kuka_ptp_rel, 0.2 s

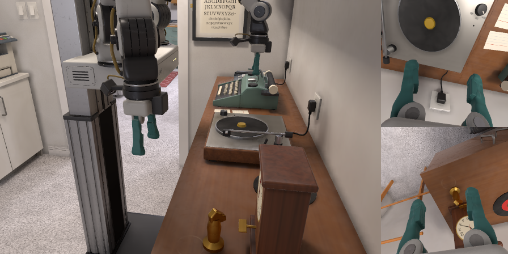R joints 59 23 -3 121 4 35 -60, 229 -487 247, 2 0 -100, 9 100 0, 60. L joints -14 28 -2 107 1 45 11, 456 93 272, 0 0 -100, 0 100 0, 72. Torso joints 772. Camera 404 -990 502, -16 90 -40, 99 17 0

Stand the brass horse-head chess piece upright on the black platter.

R: PTP_REL {A1 -0.35, A2 0.81, A3 -0.50, A4 -0.46, A5 3.08, A6 -0.81, A7 5.18}
L: PTP_REL {A1 4.34, A2 -2.76, A3 -0.74, A4 4.70, A5 0.38, A6 -1.92, A7 -5.36}
